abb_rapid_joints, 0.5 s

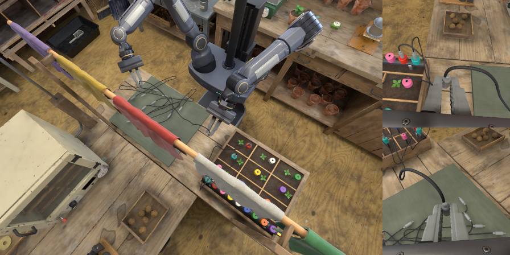R joints 21 14 14 86 27 62 99, 529 -206 292, 38 66 -64, 87 -50 0, 11. L joints -11 3 0 107 131 -29 37, 536 221 293, 76 0 -65, 0 -100 0, 11. Torso joints 510. Base. Camera 783 350 1018, -27 -26 -92, -60 80 -5
T_ROB_R: MoveAbsJ [20.6,14.0,14.3,86.4,26.7,61.5,99.1], vmax, fine, tool0;
T_ROB_R: g_MoveTo 10.6;
T_ROB_L: MoveAbsJ [-11.4,2.9,0.2,107.3,131.0,-29.5,37.2], vmax, fine, tool0;
T_ROB_L: g_MoveTo 10.7;
Set_torso [509.6];
Set_base [0.0,0.0,0.0];

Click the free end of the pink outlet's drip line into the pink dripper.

T_ROB_R: MoveAbsJ [20.7,14.2,14.2,86.2,26.7,61.7,98.9], vmax, fine, tool0;
T_ROB_R: g_MoveTo 0.0;
T_ROB_L: MoveAbsJ [-11.5,3.1,0.3,107.3,130.8,-29.6,37.5], vmax, fine, tool0;
T_ROB_L: g_MoveTo 0.0;
Set_base [-1.2,129.3,0.1];
